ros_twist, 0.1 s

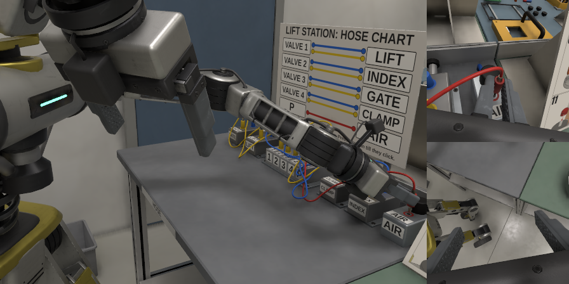R 358 -206 317, 10 51 -85, 96 -28 -5, 100. L 723 168 89, 85 18 -49, 21 -98 0, 12. Base. Camera 482 -550 431, -18 93 -33, 98 19 0

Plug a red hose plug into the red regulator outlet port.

right_twist: {linear: {x: 0.000, y: 0.000, z: 0.000}, angular: {x: 0.00, y: 0.00, z: 0.00}}
right_gripper: {position: 0.100}
left_twist: {linear: {x: 0.007, y: -0.004, z: -0.024}, angular: {x: 0.00, y: 0.00, z: 0.00}}
left_gripper: {position: 0.000}
cmd_vel: {linear: {x: 0.000, y: 0.000}, angular: {z: 0.00}}
